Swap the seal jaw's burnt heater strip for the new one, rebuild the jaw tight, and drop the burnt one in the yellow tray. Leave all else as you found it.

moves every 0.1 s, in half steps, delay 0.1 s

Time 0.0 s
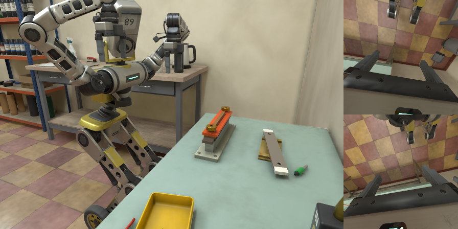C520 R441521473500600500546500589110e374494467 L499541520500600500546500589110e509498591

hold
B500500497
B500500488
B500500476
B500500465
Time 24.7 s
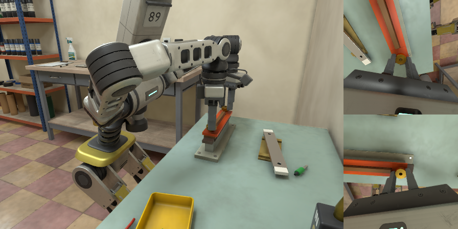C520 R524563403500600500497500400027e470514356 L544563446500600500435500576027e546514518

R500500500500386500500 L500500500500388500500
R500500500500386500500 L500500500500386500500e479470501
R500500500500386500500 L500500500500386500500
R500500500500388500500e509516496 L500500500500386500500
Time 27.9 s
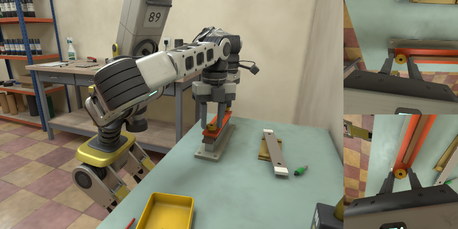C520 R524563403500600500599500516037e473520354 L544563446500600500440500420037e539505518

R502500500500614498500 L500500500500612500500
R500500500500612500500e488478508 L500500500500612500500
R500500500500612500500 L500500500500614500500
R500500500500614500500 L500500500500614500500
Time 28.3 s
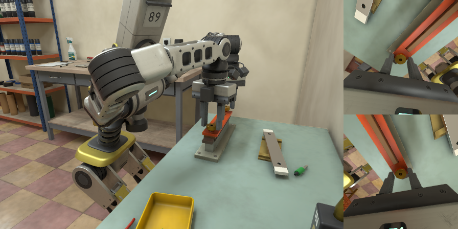C520 R524563403500600500571500430037e471516355 L544563446500600500400500501037e544510518

R500500500500614500500e488476510 L500500500500614500500e515524499
R500500500500614500500 L500502500500612500500
R500500500500614500500 L500500500500612500500
R500500500500612500500e489476514 L500500500500614500500
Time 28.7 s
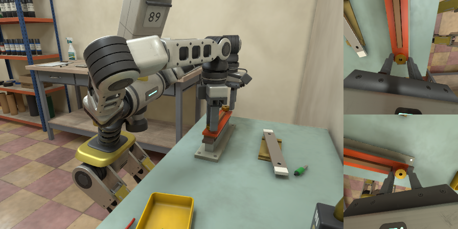C520 R524563403500600500506500400037e468511357 L544563446500600500426500567037e547516518

R500500500500612500500 L500500500500614500500
R500500502500614500500 L500500500500612500500e509518496
R500500500500614500500 L500502498502612500500
R500500500500612500500 L500500500502614500500
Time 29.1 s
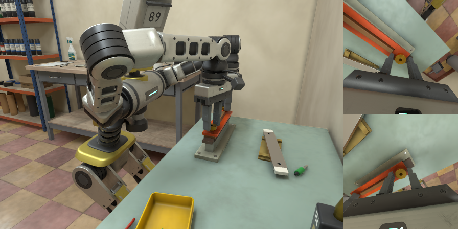C520 R524563403500600501430500429037e466506360 L544563446500600500500500600037e550522517

R500500500500612500500e493486511 L500500500500614500500e502510498
R500500500500614502500 L500500500500614500500e498496502
R500500500500608500500e499496504 L498500500500608500500
R500500500500580500500 L500500500500580500500
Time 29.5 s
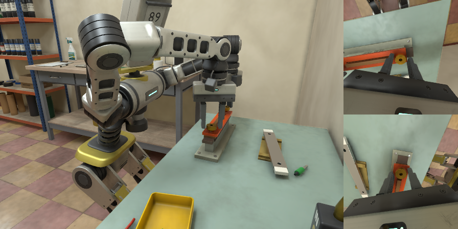C520 R524563403500600500401500514037e464502363 L544563446500600500581500559037e551524516

R498500498500546500500 L500502500500546500500
R500500500500520500500 L500500500500520500500
R500500502500506500500
hold
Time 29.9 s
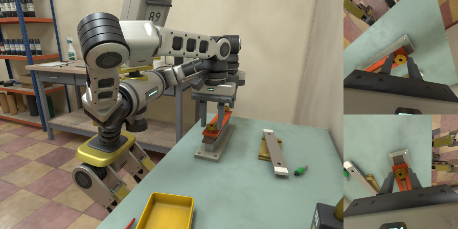C520 R524563403500600500410500544037e464501364 L544563446500600500595500532037e551526516

R500500500500500500463 L500500500500500500463
hold
hold
hold
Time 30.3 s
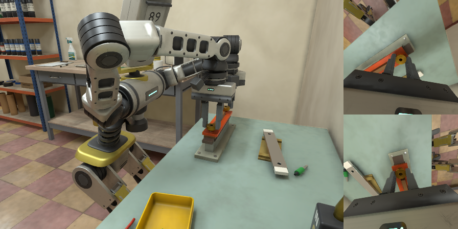C520 R524563403500600500410500544027e464501364 L544563446500600500595500532027e551526516

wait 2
R500500500500454500500 L500500500500454500500
R500500500500408500500 L500500500500408500500
R500500500500388500500 L500500500500388500500e490476506
R500500500500386500500 L500500500500386500500
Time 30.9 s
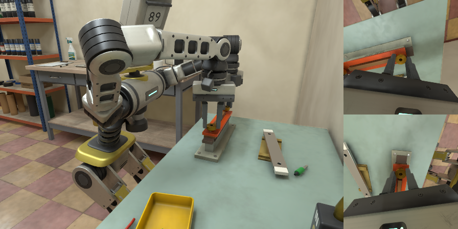C520 R524563403500600500400500502027e465504362 L544563446500600500573500568027e551524516

R500500500500386500500 L500500500500386500500
R500500500500388500500 L500500500500388500500e488474506
R500500500500388500500 L500500500500388500500
R500500500500386500500e510520492 L500500500500386500500
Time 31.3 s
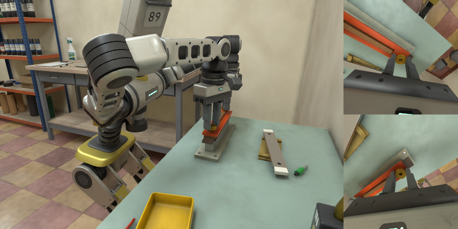C520 R524563403500600500431500428027e468510358 L544563446500600500499500600027e549519517

R500500500500386500500 L500500500500386500500
R500500500500386500500 L500500500500386500500e483470502
R500500500500386500500 L500500500500386500500
R500500500500388500500 L500500500500388500500
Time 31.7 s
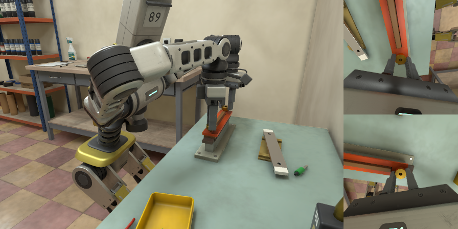C520 R524563403500600500508500400027e470515356 L544563446500600500425500566027e546513518

R500500500500388500500e509516496 L500500500500388500500
R500500500500386500500 L500500500500386500500e478468499
R500500500500386500500 L500500500500386500500
R500500500500386500500 L500500500500388500500
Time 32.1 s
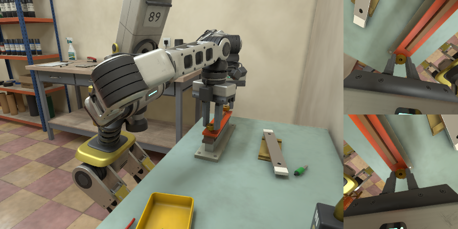C520 R524563403500600500579500439027e472519354 L544563446500600500401500489027e542507518

R500500500500386500500 L500500500500388500500
R500500500500386500500e509516498 L500500500500386500500e471468493
R500500500500388500500 L500500500500386500500
R500500500500388500500 L500500500500386500500
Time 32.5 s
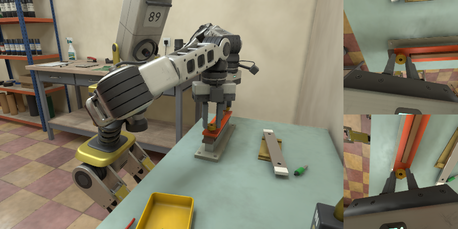C520 R524563403500600500600500507027e474523353 L544563446500600500433500425027e537501517

R500500500500386500500e509516498 L500500500500388500500
R500500500500386500500 L500500500500388500500
R500500500500386500500e506510499 L500500500500386500500e460468485
R500500500500386500500e500498500 L500500500500386500500e468476487
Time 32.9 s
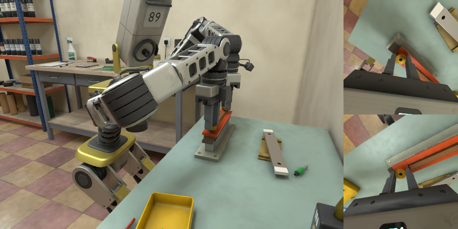C520 R524563403500600500553500584027e476527353 L544563446500600500521500402027e530495516

R500500500500388500500 L500500500500388500500e483488492
R500500500500394500500 L500500500500394500500e493496496
R500500500500422500500 L500500500500422500500
R500500500500456500510 L500500500500456500510
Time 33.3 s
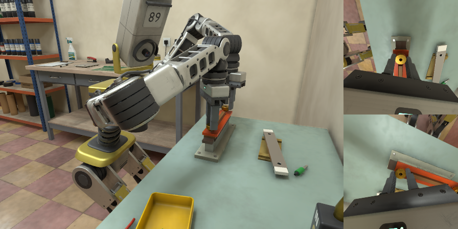C520 R524562403500600500478500598027e477528352 L544562446500600500584500446027e525492514

R500500500500482500500 L500500500500482500500
R500500500500494500500
hold
R500500500500508500500 L500500500500508500500
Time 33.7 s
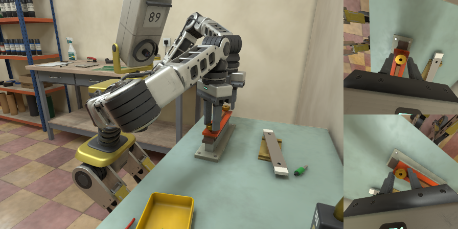C520 R524562403500600500465500594037e478530352 L544562446500600500590500457037e524491513

R500500500500548500500 L500500500500546500500
R500500500500588500500e491482502 L500502500500588500500
R500500500500608500500 L500500500500610500500
R500500500500614500500 L500500500500614500500
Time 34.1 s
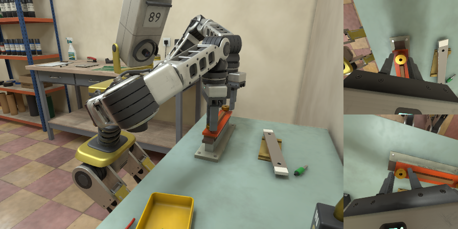C520 R524562403500600500508500600037e477528352 L544563446500600500564500423037e527493515

R500500500500614500500e489478504 L500500500500612500500
R500500500500614500500 L500502500500612500500
R500500500500614500500 L500500500500614500500
R500500500500612500500 L500500500500614500500
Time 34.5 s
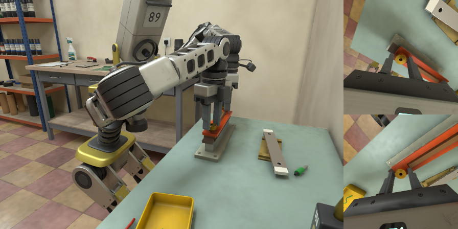C520 R524563403500600500579500561037e475524353 L544563446500600500486500401037e535500517

R500500500500612500500e489478504 L500500500500612500500e522526503
R500500500500614500500 L500500500500612500500
R500500500500614498500 L500500500500612500500
R500500500500612498500e488480506 L500502500500614500500
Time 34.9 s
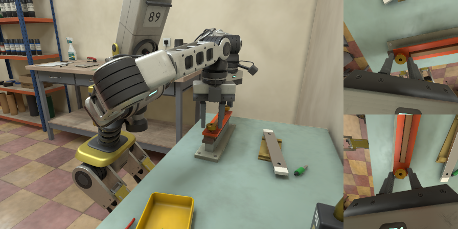C520 R524562403500600500598500482037e473520354 L544562446500600500417500444037e541506518

R500500500500612500500 L500502500500614500500
R500500500500614500500 L500500500500612500500e515524499
R500502500500614500500e488478510 L500500500500612500500
R500500500500614500500 L500500500500614500500
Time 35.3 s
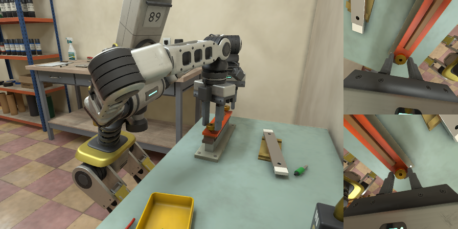C520 R524563403500600500553500415037e471516355 L544563446500600500403500523037e545513518

R500498502500612500500 L500500500500614500500
R500500500500612500500e489476512 L500500500500612500500
R498500500500614500500 L500500500500612500500
R500500500500614500500 L500500500500614500500e509518496
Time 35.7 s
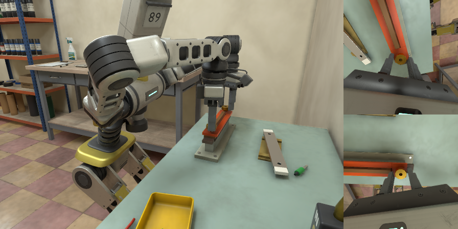C520 R524563403500600500473500404037e468511358 L544563446500600500452500588037e548518517

R500500500500614500500 L500502500500614500500
R500500500500612500500e488472518 L498500500500614500500
R500500500500612500500 L500500500500614500500
R500500500500614500500e493482513 L500500500500612500500e503508497
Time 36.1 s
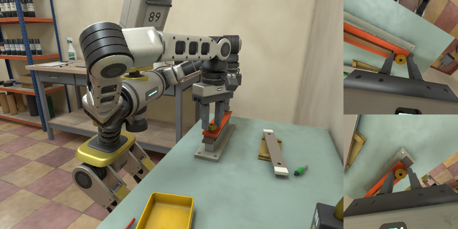C520 R524563403500600500416500446037e466505361 L544563446500600500523500597037e550523516

R500500500500614500500 L500502500500612498500e500500500
R500500500500608500500e493484513 L500500500500608498500
R500500500500578500500 L500500500500580500500
R500500500500546500500 L500500500500548500500
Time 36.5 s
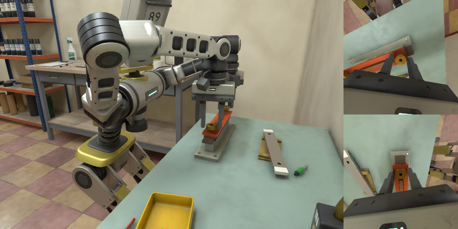C520 R524563403500600500405500533037e464501364 L544563446500600500590500543037e551525516

R500500500500522500500 L500500500502522500500
hold
hold
R500500500500498500463 L500500500500498500463
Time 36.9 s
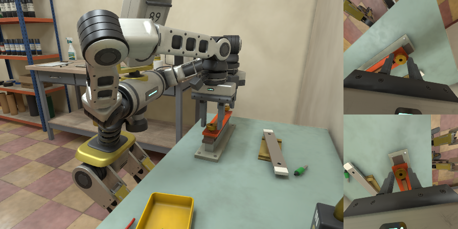C520 R524563403500600500411500546037e463500365 L544563446500600500596500529037e552526515

hold
hold
hold
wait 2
R500500500500454500500 L500500500498454500500e495486505
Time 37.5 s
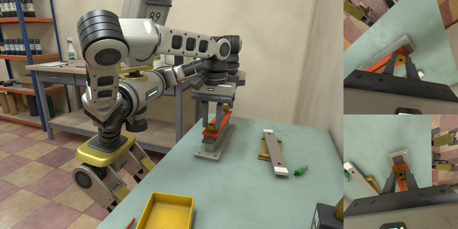C520 R524563403500600500411500545027e463500365 L544563446500600500595500530027e552526515

R500500500500408500500 L500500500500408500500
R500500500500390500500 L500500500500388500500
R500500500500388500500 L500500500500388500500e490476506
R500500500500386500500 L500500500500388500500
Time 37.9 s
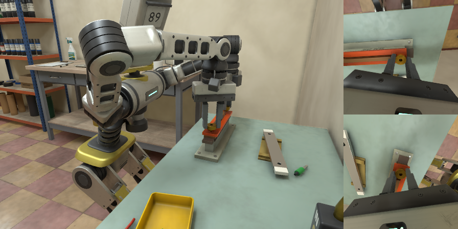C520 R524563403500600500401500484027e465505361 L544563446500600500559500581027e550523516

R500500500500386500500e511522486 L500500500500386500500
R500500500500386500500 L500500500500386500500
R500500500500386500500 L500500500500386500500e487472505
R500500500500388500500 L500500500500386500500
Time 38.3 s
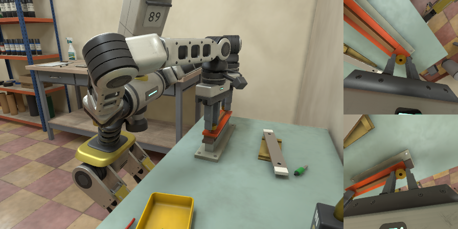C520 R524563403500600500446500416027e468510358 L544563446500600500480500598027e548518517

R500500500500388500500 L500500500500388500500
R500500500500386500500e510520492 L500500500500388500500
R500500500500386500500 L500500500500386500500e479470501
R500500500500386500500 L500500500500386500500
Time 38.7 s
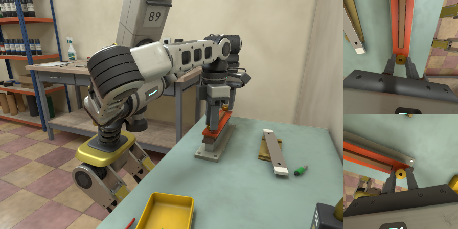C520 R524563403500600500526500403027e470515356 L544563446500600500414500551027e545513518

R500500500500388500500 L500500500500386500500
R500500500500388500500e510516494 L500500500500388500500
R500500500500386500500 L500500500500388500500
R500500500500386500500 L500500500500386500500e472468496
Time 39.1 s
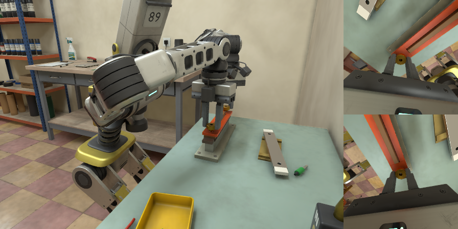C520 R524563403500600500589500454027e472519354 L544563446500600500404500471027e541507518

R500500500500386500500 L500500500500386500500
R500500500500386500500e507516495 L500500500500386500500
R500500500500388500500 L500500500500388500500
R500500500500388500500 L500500500500388500500
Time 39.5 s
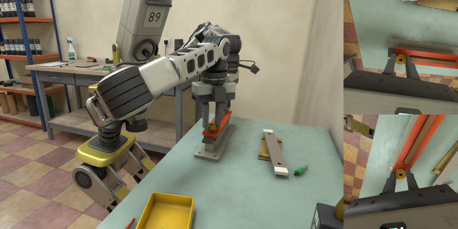C520 R524562403500600500594500535027e475524353 L544563446500600500458500409027e535500517

R500500500500386500500e509516498 L500500500500386500500e464470488
R500500500500386500500 L500500500500386500500
R500500500500386500500e506510499 L500500500500388500500
R500500500500386500500e500498500 L500500500500388500500e483486494
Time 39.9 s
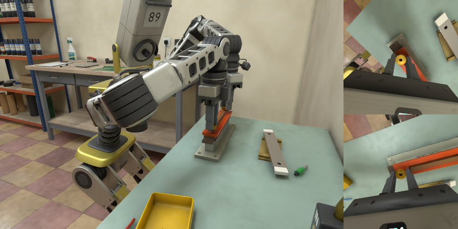C520 R524562403500600500537500593027e476527353 L544563446500600500539500408027e528494515

R500500500500394500500 L500500500500392500500e498498500
R500500500500424500500 L500500500500422500500
R500500500500456500510 L500500500500456500510
R500500500500480500500 L500500500500482500500
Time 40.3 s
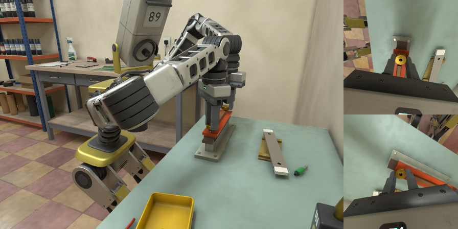C520 R524562403500600500476500597027e477528352 L544563446500600500585500448027e525492514

hold
hold
R500500500500506500500 L500500500500504500500
R500500500500528500500 L500500500500528500500
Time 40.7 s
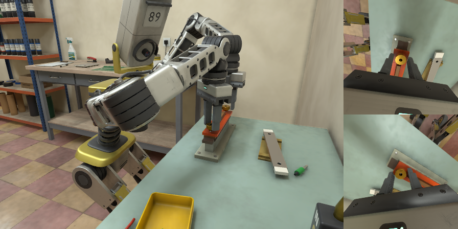C520 R524562403500600500468500595037e477529352 L544563446500600500589500455037e525491513

R500500500500554500500e493486503 L500500500500556500500
R500500500500582500500 L500500500500582500500
R500500500500602500500 L500500500500602500500
R500500500500612500500e491482502 L500500500500610500500
